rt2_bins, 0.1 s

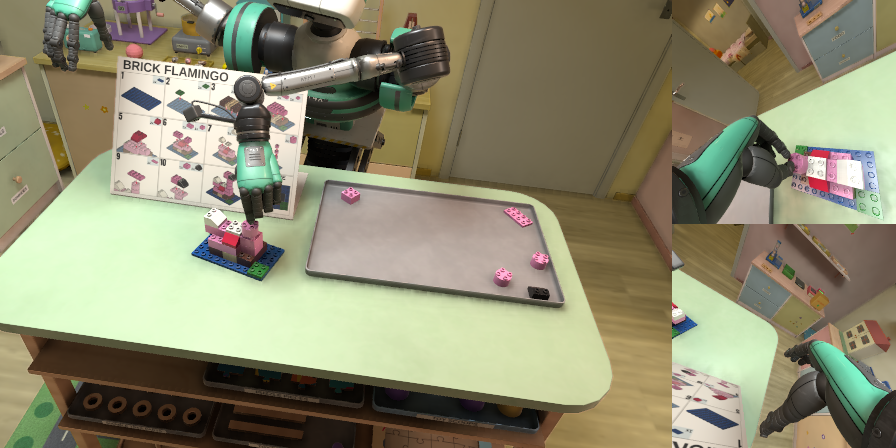R 497 -360 1106, 0 0 -100, 100 0 0, 96, tips 15 -12 123, 21 106 124, 4 106 125, -13 107 122, -28 104 102. L 622 31 913, -1 1 -100, -87 -49 0, 0, tips 15 -36 124, 16 -55 125, 6 -44 74, -10 -40 66, -21 -39 59. Base. Camera 1286 357 1499, -75 -18 -63, -29 95 7

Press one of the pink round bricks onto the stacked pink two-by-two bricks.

0 128 128 128 128 128 128 0 128 128 128 128 128 128 128 128 128 128 128 128 128 128 128 128 128 127 128 128 128 255 128 128 128 128 128 128 128 128 128 128 128 128 128 128 128 128 128 128
